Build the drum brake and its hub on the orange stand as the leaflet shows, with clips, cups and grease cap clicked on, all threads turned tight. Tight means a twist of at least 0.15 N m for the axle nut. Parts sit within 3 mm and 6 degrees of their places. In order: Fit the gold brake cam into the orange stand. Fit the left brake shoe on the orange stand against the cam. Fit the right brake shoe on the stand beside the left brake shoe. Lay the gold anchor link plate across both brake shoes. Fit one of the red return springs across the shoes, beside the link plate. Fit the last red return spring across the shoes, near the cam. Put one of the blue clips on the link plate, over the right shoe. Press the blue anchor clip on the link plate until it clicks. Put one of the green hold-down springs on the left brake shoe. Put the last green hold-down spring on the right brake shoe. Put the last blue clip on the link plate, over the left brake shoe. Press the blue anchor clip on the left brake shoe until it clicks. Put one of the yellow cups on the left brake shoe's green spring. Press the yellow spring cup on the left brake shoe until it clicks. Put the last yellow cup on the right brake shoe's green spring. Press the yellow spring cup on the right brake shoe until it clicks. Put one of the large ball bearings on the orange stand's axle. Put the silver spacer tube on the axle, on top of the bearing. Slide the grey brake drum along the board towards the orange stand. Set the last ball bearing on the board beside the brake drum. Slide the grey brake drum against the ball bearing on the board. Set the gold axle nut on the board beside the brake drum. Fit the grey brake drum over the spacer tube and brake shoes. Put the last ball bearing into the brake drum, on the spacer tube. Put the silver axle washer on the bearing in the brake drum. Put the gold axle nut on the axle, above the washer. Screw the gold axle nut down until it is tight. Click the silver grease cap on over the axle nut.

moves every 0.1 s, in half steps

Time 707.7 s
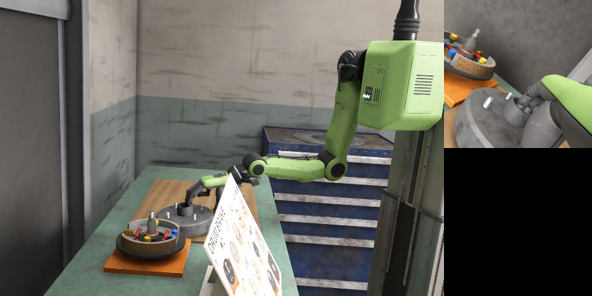C513 R490621565463592491410462481074t515496625i521584625m508584626r490543556e599588600

hold
R498484501t503544497r500501500
R498484501500502504500
R499482503499502503500
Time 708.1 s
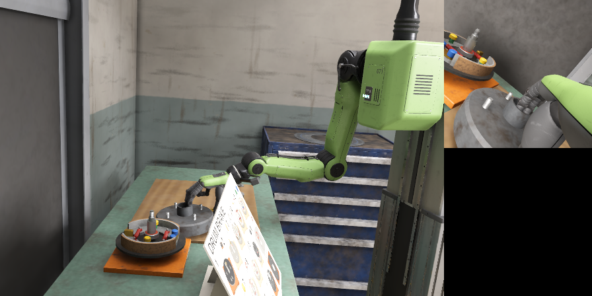C513 R490621565464593491409463481073t514495624i521583625m508583626r490543556e599588599

R499480503
R499480503500500504500
R501478502500500504500
R501476502500502504500
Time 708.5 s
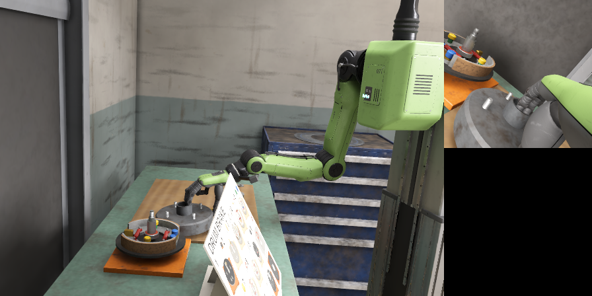C513 R489620565466594492408465482073t515495624i521583625m508583626r490544556e597587599

R501474502500502504500
R501474502500502504500
R503474501500502504500
R503474503
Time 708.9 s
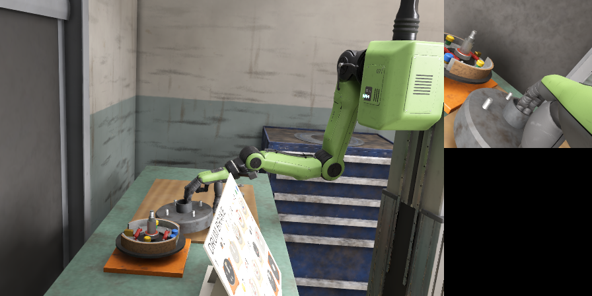C513 R489617564468594492407467482072t515495624i521583625m508583626r490544556e596587599

R501474502
R501474502
R503474501500500504500
R503474503
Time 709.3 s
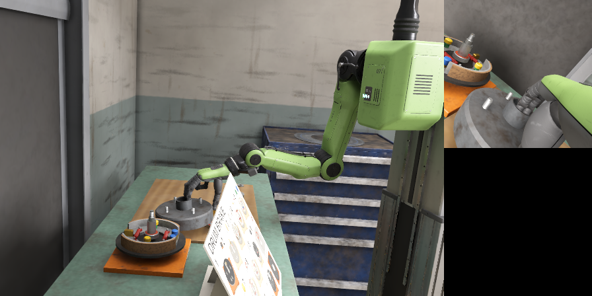C513 R489615564468595492407467482072t515495624i521583625m508583626r490544556e595587598

R503476503
R503478503498500507500
R503480503
R503480503
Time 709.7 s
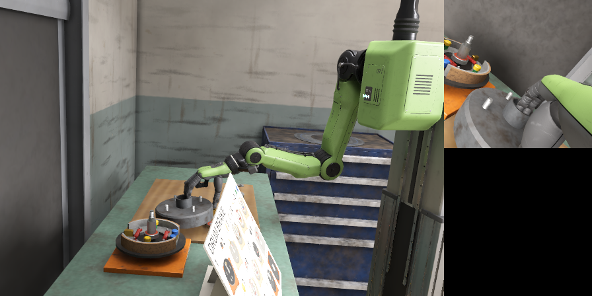C513 R489614564468594492407467482072t515495624i521583625m508583626r490544556e595587598

hold
hold
hold
R503484503
R503482503
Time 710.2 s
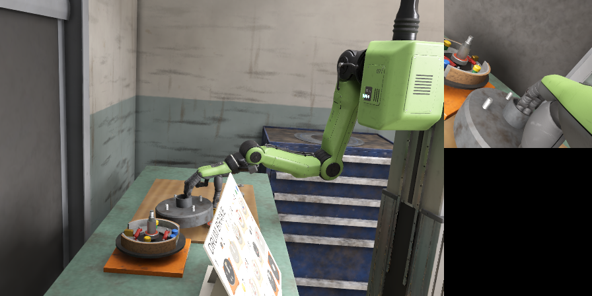C513 R489613564468594492407467482072t515495624i521583625m508583626r490544556e595587598

R503480503
R503478501500502504500
R503476501t504545497i501484498
R501472502
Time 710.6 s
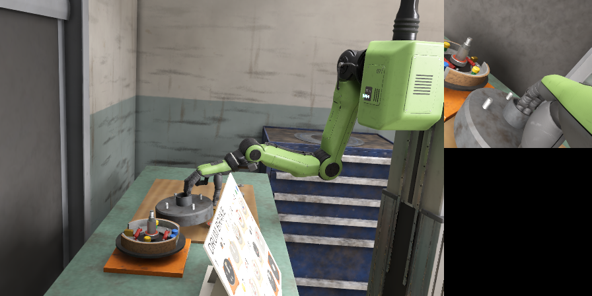C513 R489612564469595493407468483072t515495624i521583625m508583626r490544556e594587598

R501472502500502504500
R500470500
R502470499500500504500
R502470499500500504500
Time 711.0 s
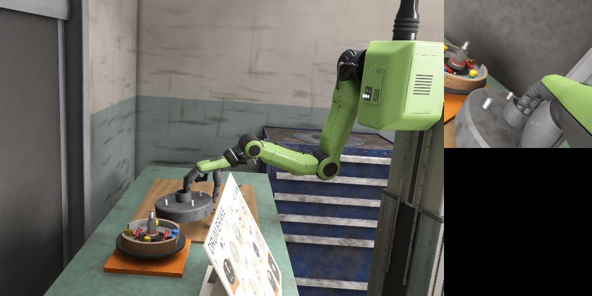C513 R488608564471595493406470483072t516496625i522583625m508583626r490544556e592587598

R502470499499502503500
R502470499
R500470500500500504500t501545497
R500470500501500504500
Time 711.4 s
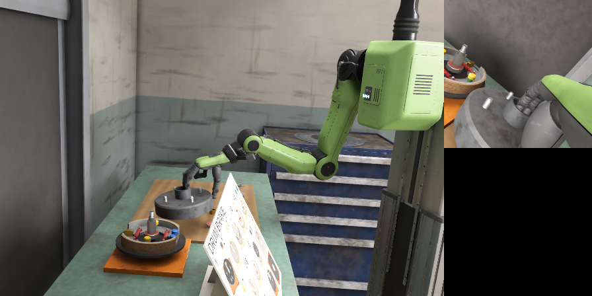C513 R487605563473596494405472484072t516496625i522583625m508583626r490544556e590586597

R502470499
R502470499500502504500
R502470499499502503500
R501470497t502543498i501483498
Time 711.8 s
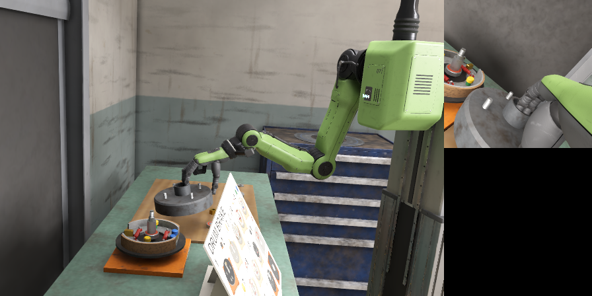C513 R487602563475597494405474484072t515496625i522583625m508583626r490544556e588586595

R501472497
R503472497
R503472497500500506500
R502474495
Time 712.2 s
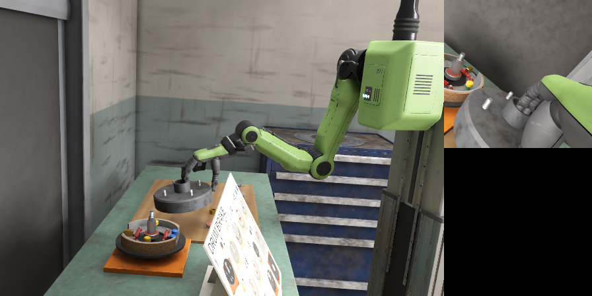C513 R487599562475597494405474484072t515496624i522583626m508583626r490544556e586586594

R500474496500498506500
R500476496
R503478497
R505480496
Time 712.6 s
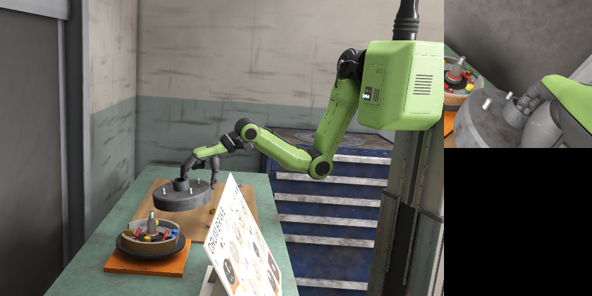C513 R486597561475597494405475483072t514496624i522583626m508583626r490544556e585585593

hold
hold
R503484501
hold
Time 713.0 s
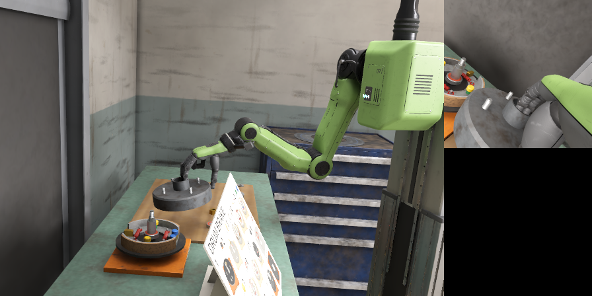C513 R486597560475597494405475483072t514496624i522583626m508583626r490544556e584585592

hold
hold
R504484500498500507500
hold
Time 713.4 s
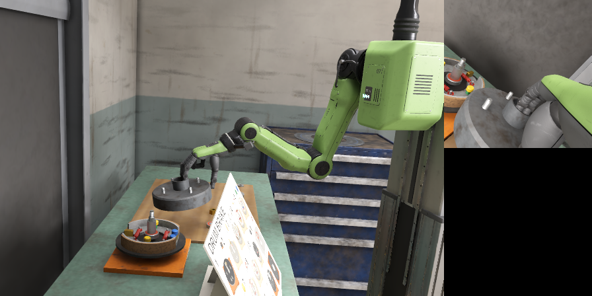C513 R486597560475597494405474483072t514496625i522583626m508583626r490544556e584585592

R506482500499500509500
R506482498499498509500
R505480496497498510500
R504480494498498512500
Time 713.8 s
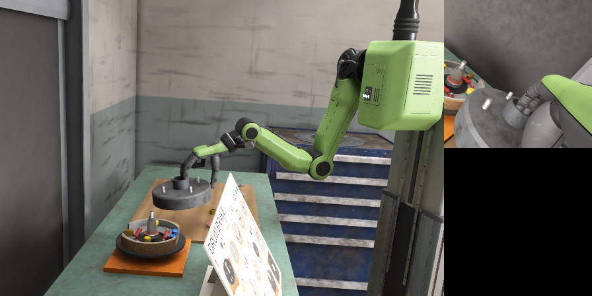C513 R486596559473596493406472482072t515496624i522583626m508583626r490544556e585585592

R504478494
R504478494497498510500
R502478493
R501478491498498507500
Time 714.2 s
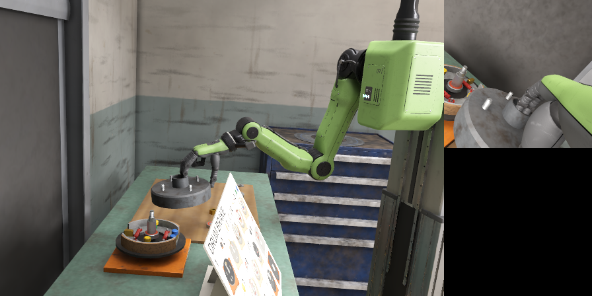C513 R486594557471595492407470481072t514496624i522583626m508583626r490544556e585585591

R501476491t504543498i500483498
R501476491498498507500
R501478491498498507500
R503478490
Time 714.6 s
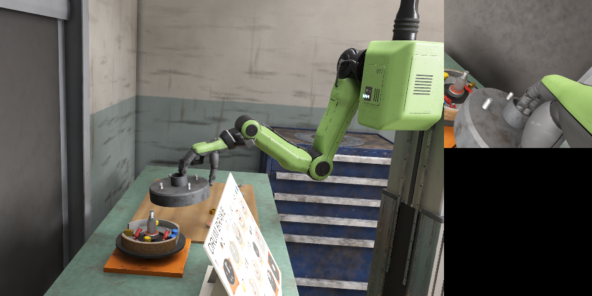C513 R485593555471595492407470479072t516496625i521582626m508582626r490544556e584585589

R503478490500498506500
R501478491500498506500
R501478491498498507500t501544498
R501478491498498507500
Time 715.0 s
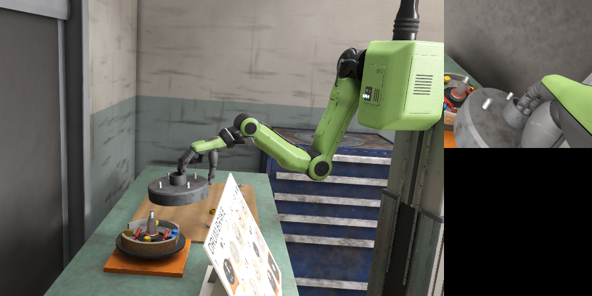C513 R484591553471595492407470477072t516496625i521582626m508582626r490544556e582585587

R501478491
R503478490498498505500
R503478490
R501476491498498507500
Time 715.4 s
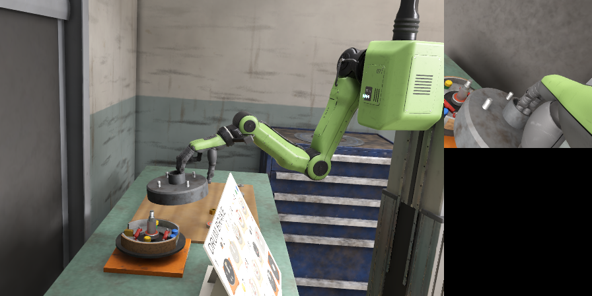C513 R483589551472595491408470476072t515496625i521582626m508582626r490544556e581584585

R500478489
R500478489498498507500
R501480491500498506500
R502480493
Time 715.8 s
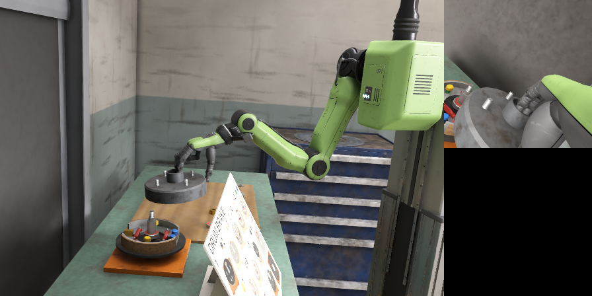C513 R482588549472595491408470474072t515496625i521582626m508582626r490544556e579583583

R504482494498498505500
R504482494
R503482497
hold
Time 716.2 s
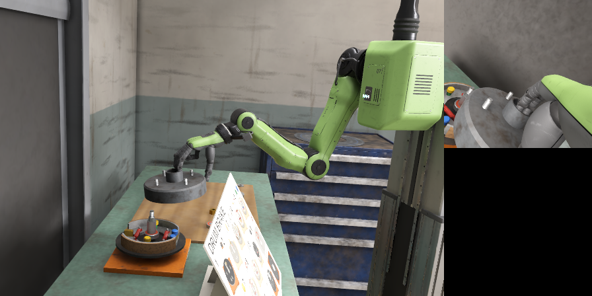C513 R482587547472595490408470474072t515496625i521582626m508582626r490544556e578583581

hold
hold
hold
hold
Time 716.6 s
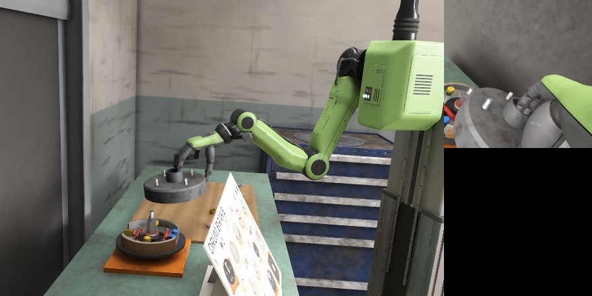C513 R482587548472595490408470474072t515496625i521582626m508582626r490544556e578583581

R506486500
hold
R506486500
hold
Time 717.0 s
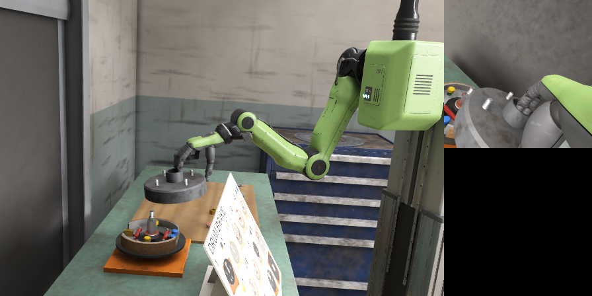C513 R482587547472596490408470474072t515496625i521582626m508582626r490544556e579583581

Rt501544498
hold
hold
R504486499500498506500
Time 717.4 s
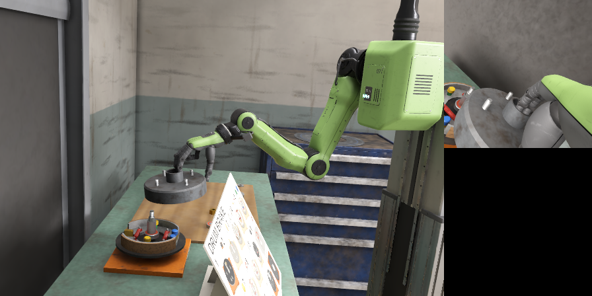C513 R482587547472596490408470474072t514496624i521582626m508582626r490544556e579583581

R503484497
R502482495
R503482492498498507500
R503484490
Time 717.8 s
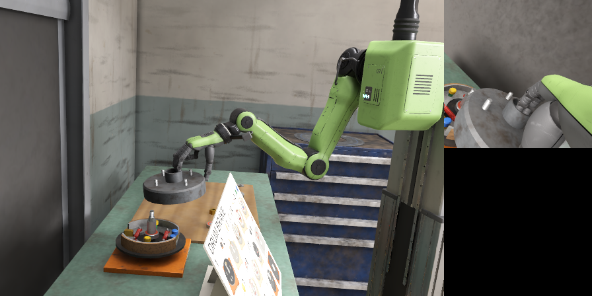C513 R481586546472596491409470472072t514496624i521582626m508582626r490544556e578582580

R500482489498498507500
R499482487
R499482487498498505500
R499484487498498505500
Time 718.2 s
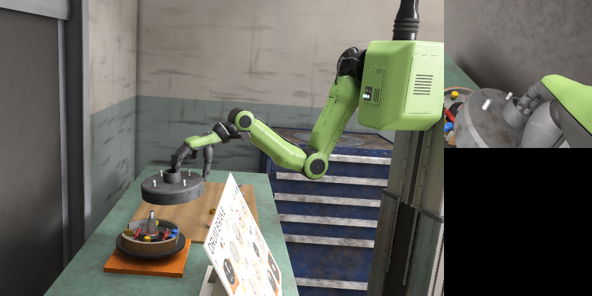C513 R480586543472596490409471471072t514496624i521582626m508582626r490544556e577582578

R499484487498498507500
R501484487498498507500
R501482487498498507500
R499482487498498507500t504544498
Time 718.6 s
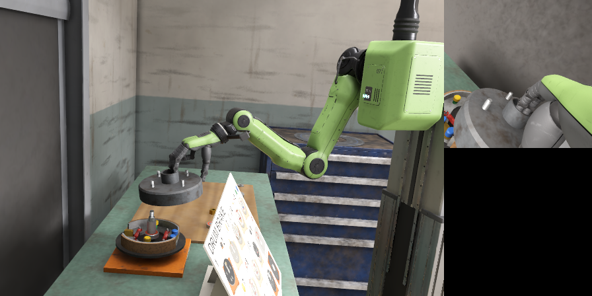C513 R479586541472596489410470469072t514496624i521582626m508582626r490544556e576581576

R499484487498498507500
R499486487498498507500
R499486487498498507500
R501484487498498505500
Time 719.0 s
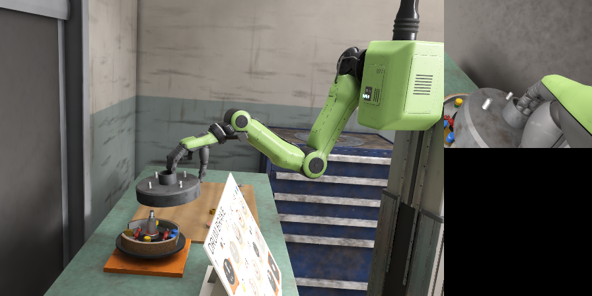C513 R478586538472595489410470467072t515495624i521582626m508582626r490544556e574580574

R501484487498498505500
R499484487498498507500
R499486487498498507500
R501486487498498505500
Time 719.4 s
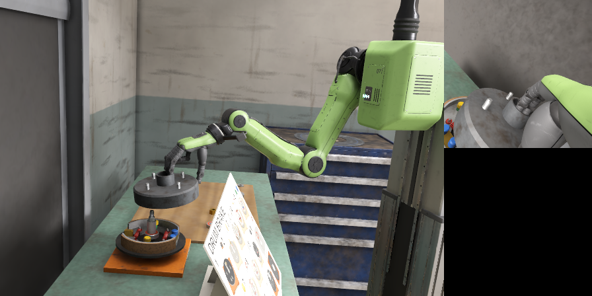C513 R477585535473595488411470465072t515495624i521582626m508582626r490544556e573579572

R501486487498498505500
R499486487498498507500
R499486487497498508500
R499486487497498508500
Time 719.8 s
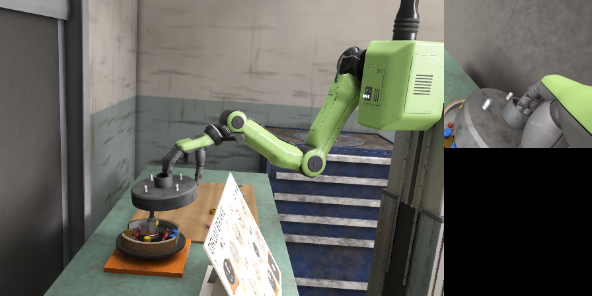C513 R475586532473595488412470464072t515495624i521582626m508582626r490544556e572578570

R501484487498498507500
R501486487498496505500
R500486485
R499486487
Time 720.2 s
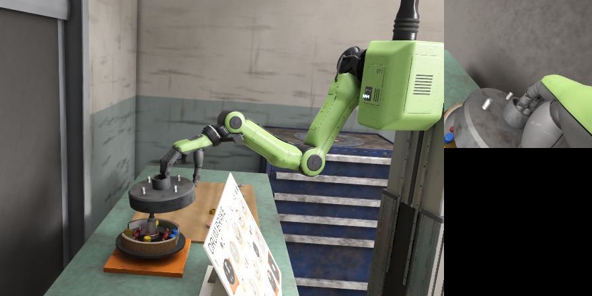C513 R474586530474596487412471462072t515495624i521582626m508582626r490544556e571577569

R499486487498498507500
R499486487498496507500
R501486487
R501486487
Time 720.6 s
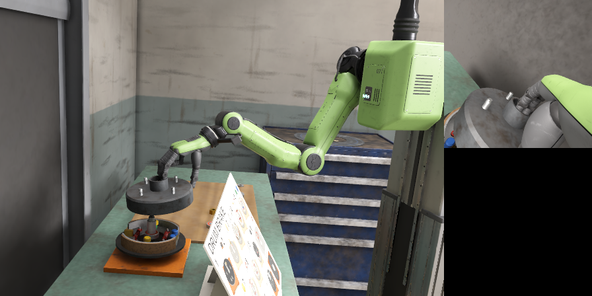C513 R473587527473596487413470460072t515495624i521582626m508582626r490544556e570576567

R501486487496498506500
R499486486t502544498
R499486486498498507500
R501486487498496507500
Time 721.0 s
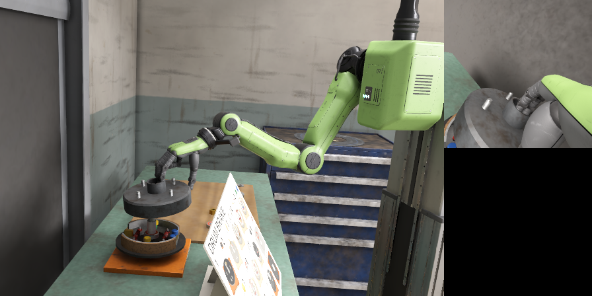C513 R472587524474596487414470459072t515495624i521582626m508582626r490544556e569575566

R501484487
R501486487496498506500
R501486487
R499486487498498505500
